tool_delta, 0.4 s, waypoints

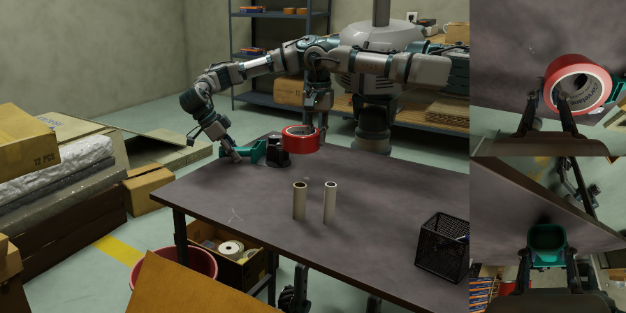R -7 494 1163, 57 82 -2, 4 -1 100, 36. L 210 391 1018, 2 100 -1, -90 2 44, 15. Base. Camera 1273, -1 39 92, 100 3 0

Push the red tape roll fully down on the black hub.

R501500500500501501491 L445581509499501500485 B500500500
